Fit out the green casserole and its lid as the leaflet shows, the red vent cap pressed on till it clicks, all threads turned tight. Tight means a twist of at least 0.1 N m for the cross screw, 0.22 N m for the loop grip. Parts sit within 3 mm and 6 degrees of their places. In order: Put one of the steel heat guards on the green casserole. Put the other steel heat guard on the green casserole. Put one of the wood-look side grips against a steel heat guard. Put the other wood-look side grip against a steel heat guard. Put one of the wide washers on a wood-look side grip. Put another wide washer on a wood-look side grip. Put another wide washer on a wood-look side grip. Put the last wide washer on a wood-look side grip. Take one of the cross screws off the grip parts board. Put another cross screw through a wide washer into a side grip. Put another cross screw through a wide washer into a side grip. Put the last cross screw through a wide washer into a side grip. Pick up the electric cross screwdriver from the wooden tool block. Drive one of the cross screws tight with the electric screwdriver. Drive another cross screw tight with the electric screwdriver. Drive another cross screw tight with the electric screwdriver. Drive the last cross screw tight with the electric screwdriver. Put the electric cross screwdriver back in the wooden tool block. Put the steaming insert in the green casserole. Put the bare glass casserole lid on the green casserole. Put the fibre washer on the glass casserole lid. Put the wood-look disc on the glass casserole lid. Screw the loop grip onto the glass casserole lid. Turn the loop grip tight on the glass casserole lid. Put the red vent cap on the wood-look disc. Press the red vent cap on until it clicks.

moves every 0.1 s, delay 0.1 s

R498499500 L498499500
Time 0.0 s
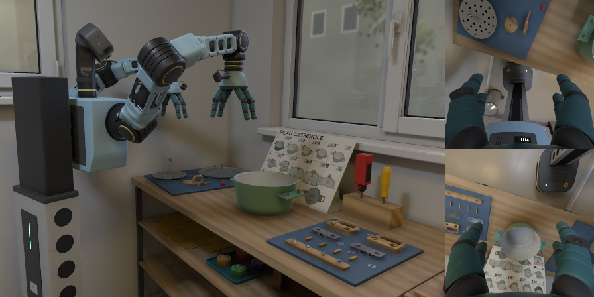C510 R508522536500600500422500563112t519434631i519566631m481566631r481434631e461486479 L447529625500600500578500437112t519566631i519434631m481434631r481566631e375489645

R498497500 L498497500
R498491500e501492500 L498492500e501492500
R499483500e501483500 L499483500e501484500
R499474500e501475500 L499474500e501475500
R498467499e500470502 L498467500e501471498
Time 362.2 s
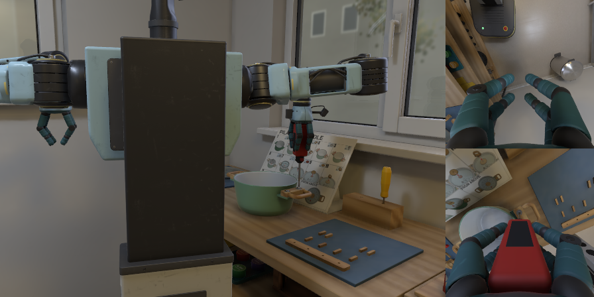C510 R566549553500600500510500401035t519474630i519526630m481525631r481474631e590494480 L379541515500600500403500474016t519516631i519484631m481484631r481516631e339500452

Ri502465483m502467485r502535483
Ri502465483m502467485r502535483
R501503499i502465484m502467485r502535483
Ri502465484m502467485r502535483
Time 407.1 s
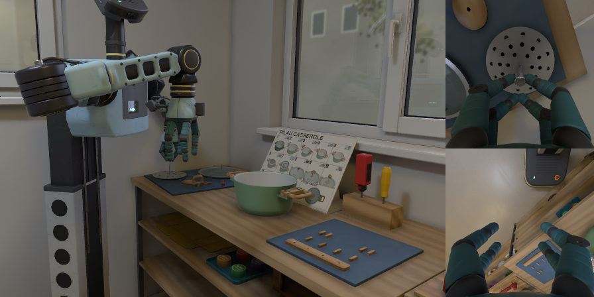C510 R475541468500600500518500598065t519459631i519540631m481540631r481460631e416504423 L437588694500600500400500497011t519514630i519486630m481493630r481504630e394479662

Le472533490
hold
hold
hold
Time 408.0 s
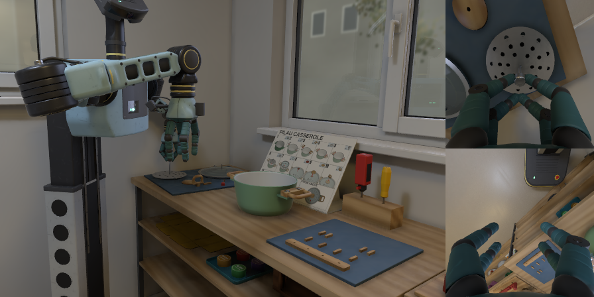C510 R475541468500600500518500598065t519459631i519540631m481540631r481460631e416504423 L437588694500600500400500497011t519514630i519486630m481493630r481504630e387485659

L517473484500505500500e514469499
L529470475500510500500e522462500
L537469467500513500500e529460501
L541469462499515500500e527466500
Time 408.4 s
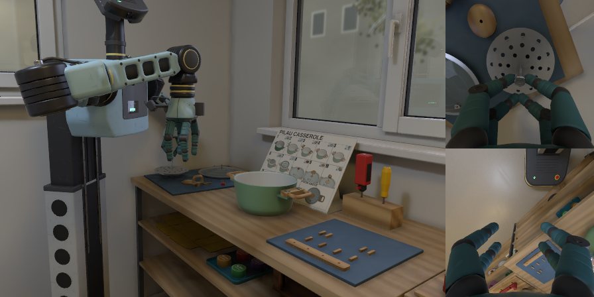C510 R475541468500600500518500598065t519459631i519540631m481540631r481460631e416504423 L443579689500600501400500503012t519514630i519486630m481493630r481504630e393473659

L543470460499515500500
L543470460499515500500
L543469460499515499500
L543469460499515499500e511500506
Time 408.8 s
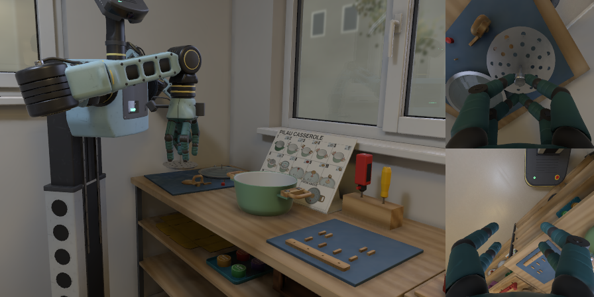C510 R475541468500600500518500598065t519459631i519540631m481540631r481460631e416504423 L456570676499600501402499520012t519514630i519486630m481493630r481504630e400467659

L543469461499515499500t500487495i500523488e510507510
L542471462499515499500e513512514
L538472465499514499500e516512514
L532477471499512499500
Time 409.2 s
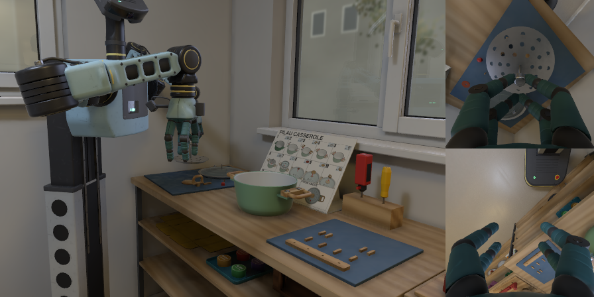C510 R475541468500600500518500598065t519459631i519540631m481540631r481460631e416504423 L470560664500600501407499536012t519514630i519487630m481493630r481504630e404469663

L524481477500509500500
L514488486
hold
L501497497499501499500
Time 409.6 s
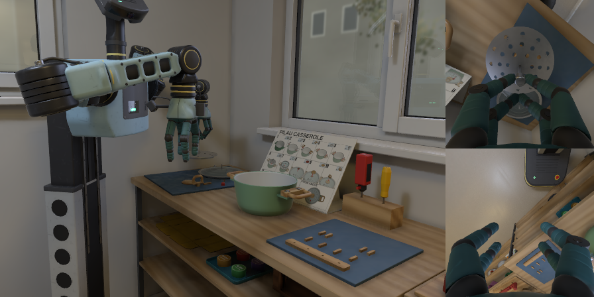C510 R476541468500600500518500598065t519459631i519540631m481540631r481460631e416504423 L478555657499600501411499545012t519514630i519487630m481493630r481504630e408470665

hold
hold
hold
L500499499
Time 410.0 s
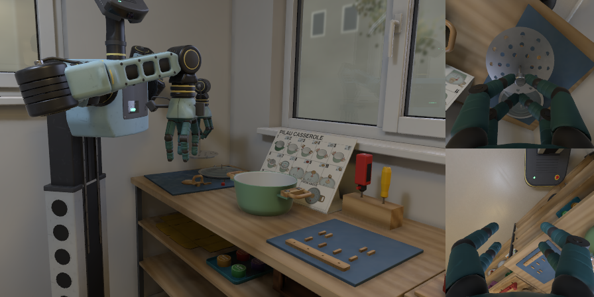C510 R475541468500600500518500598065t519459631i519540631m481540631r481460631e416504423 L478555656500600500411500545012t519514630i519487630m481493630r481504630e408470665

L504500497500503500500
L511502492500508500500e512512510
L521504486500514500500e522523517
L531505478500519500500e532532522
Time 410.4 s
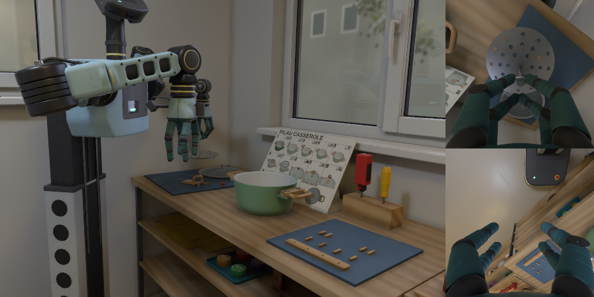C510 R475541468500600500518500598065t519459631i519540631m481540631r481460631e416504423 L480555655500600500413500549012t519514630i519487630m481493630r481504630e411473668

L540505471500524500500e544541524
L547503463500528500500e555546522
L551500455500530500500e564550517
L553496449500531499500e572550508
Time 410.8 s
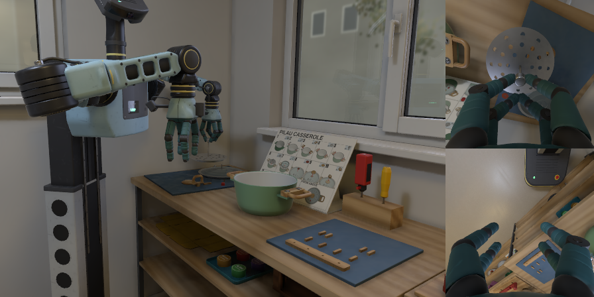C510 R475541468500600500518500598065t519459631i519540631m481540631r481460631e416504423 L493557646499600500429499570012t519514630i519487630m481493630r481504630e427487675

L551492444499530499500e574548498
L547488443500528499500e573543489
L541485444500526499500e568536483
L533483448500522499500
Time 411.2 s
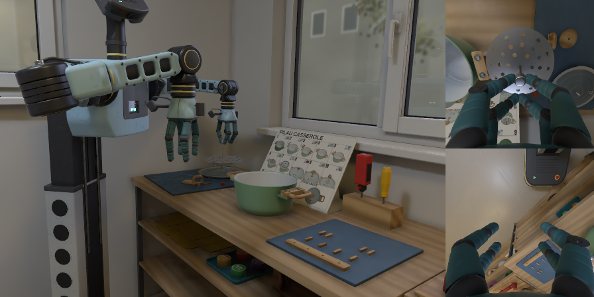C510 R476541468500600500518500598065t519459631i519540631m481540631r481460631e416504423 L509556628499600500456500590012t519514630i519487630m481493630r481504630e451502673

L525484456499518499500
L516487468500513499500
L508491480
hold
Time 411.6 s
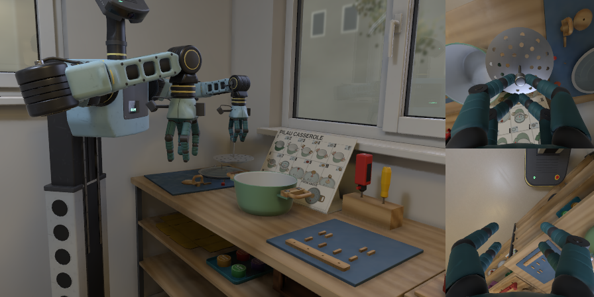C510 R476541468500600500518500598065t519459631i519540631m481540631r481460631e416504423 L518551615500600500474500597012t519514630i519487630m481493630r481504630e464507667

hold
hold
hold
hold
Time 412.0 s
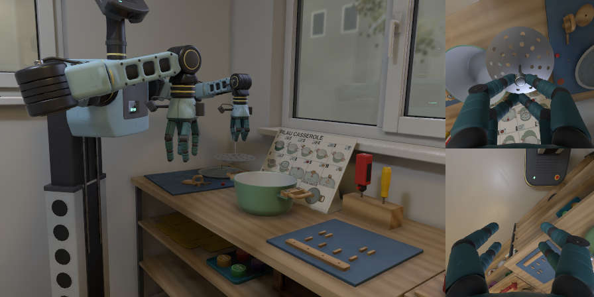C510 R475541468500600500518500598065t519459631i519540631m481540631r481460631e416504423 L518551613500600500476500597012t519514630i519487630m481493630r481504630e464507666

L499499500
hold
L498499500
hold
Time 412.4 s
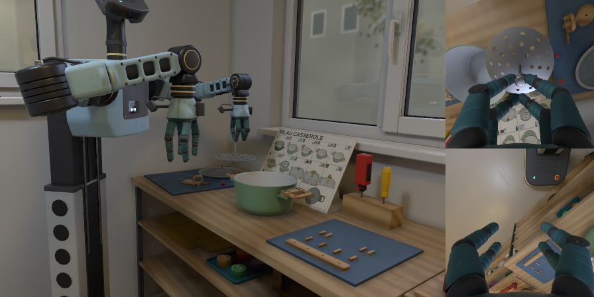C510 R475541468500600500518500598065t519459631i519540631m481540631r481460631e416504423 L518551613500600500476500597012t519514630i519487630m481493630r481504630e464507666

hold
hold
L499491500
L501486497
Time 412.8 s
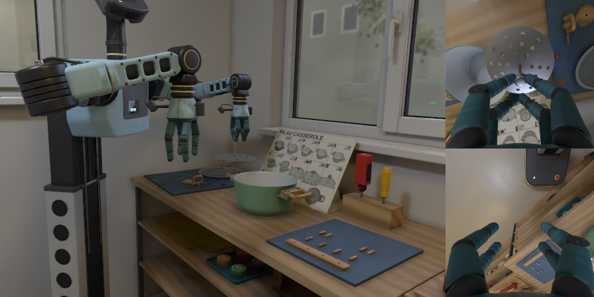C510 R475541468500600500518500598065t519459631i519540631m481540631r481460631e416504423 L518551613500600500476500597012t519514630i519487630m481493630r481504630e464507666

L509486489500501500500
L518492477
L530502464500502501500
L539509454
